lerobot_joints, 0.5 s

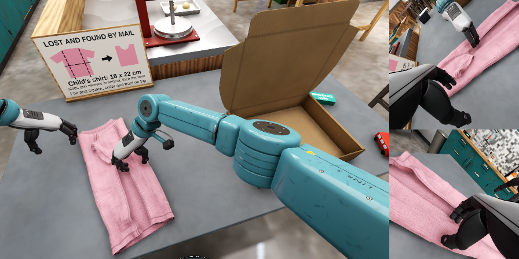R joints 69 -19 -83 36 96 -61 -68, 427 187 18, 0 -1 -100, -37 93 0, 40, tips 15 19 124, 21 74 125, 4 75 125. L joints 53 72 -55 92 93 -63 -43, 455 410 82, -12 18 -98, -57 79 21, 70, tips 15 -5 124, 21 -89 125, 4 -89 125. Torso joints 308. Base. Head 0 52. Camera 143 0 557, 62 0 -79, 0 -100 0
{"right_j1.pos": 69.5, "right_j2.pos": -19.1, "right_j3.pos": -82.7, "right_j4.pos": 36.2, "right_j5.pos": 95.8, "right_j6.pos": -60.7, "right_j7.pos": -67.7, "right_grip.pos": 42, "right_thumb_x.pos": 15.1, "right_thumb_y.pos": 19.5, "right_thumb_z.pos": 124.4, "right_index_x.pos": 21.0, "right_index_y.pos": 74.2, "right_index_z.pos": 125.2, "right_middle_x.pos": 4.0, "right_middle_y.pos": 74.8, "right_middle_z.pos": 125.4, "left_j1.pos": 52.8, "left_j2.pos": 72.1, "left_j3.pos": -55.3, "left_j4.pos": 92.1, "left_j5.pos": 93.3, "left_j6.pos": -62.9, "left_j7.pos": -42.6, "left_grip.pos": 73, "left_thumb_x.pos": 14.7, "left_thumb_y.pos": -4.6, "left_thumb_z.pos": 124.2, "left_index_x.pos": 21.1, "left_index_y.pos": -89.3, "left_index_z.pos": 125.3, "left_middle_x.pos": 3.7, "left_middle_y.pos": -89.4, "left_middle_z.pos": 125.5, "t1.pos": 308.3, "forward.pos": 0.0, "left.pos": 0.0, "turn_left.pos": 0.0, "pan.pos": 0.1, "tilt.pos": 52.0}

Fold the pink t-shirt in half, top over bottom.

{"right_j1.pos": 73.4, "right_j2.pos": -10.7, "right_j3.pos": -82.8, "right_j4.pos": 53.3, "right_j5.pos": 91.3, "right_j6.pos": -58.1, "right_j7.pos": -48.4, "right_grip.pos": 42, "right_thumb_x.pos": 15.2, "right_thumb_y.pos": 18.8, "right_thumb_z.pos": 124.4, "right_index_x.pos": 21.0, "right_index_y.pos": 74.3, "right_index_z.pos": 125.2, "right_middle_x.pos": 4.0, "right_middle_y.pos": 75.0, "right_middle_z.pos": 125.9, "left_j1.pos": 52.8, "left_j2.pos": 72.1, "left_j3.pos": -55.3, "left_j4.pos": 92.1, "left_j5.pos": 93.3, "left_j6.pos": -62.9, "left_j7.pos": -42.5, "left_grip.pos": 73, "left_thumb_x.pos": 14.8, "left_thumb_y.pos": -4.5, "left_thumb_z.pos": 124.2, "left_index_x.pos": 21.1, "left_index_y.pos": -89.4, "left_index_z.pos": 125.3, "left_middle_x.pos": 3.7, "left_middle_y.pos": -89.6, "left_middle_z.pos": 125.5, "t1.pos": 308.3, "forward.pos": 0.0, "left.pos": 0.2, "turn_left.pos": 0.0, "pan.pos": 0.1, "tilt.pos": 52.0}
